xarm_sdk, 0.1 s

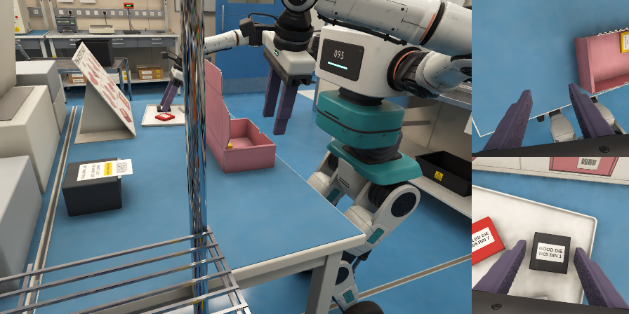R 635 -474 23, 45 -2 -89, -3 -100 1, 73. L 465 252 202, -1 -26 -97, -3 -96 26, 56. Base. Camera 746 837 431, -28 -85 -45, -95 30 3
right.set_servo_cartesian([634.6, -474.4, 22.7, 179.6, -26.8, -1.6])
right.set_gripper_position(484)
left.set_servo_cartesian([465.2, 251.9, 201.5, 164.8, 0.1, -1.6])
left.set_gripper_position(372)
base.move(0.0, 0.0, 0.0)

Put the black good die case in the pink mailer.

right.set_servo_cartesian([634.5, -474.3, 22.6, 179.5, -26.9, -1.7])
right.set_gripper_position(325)
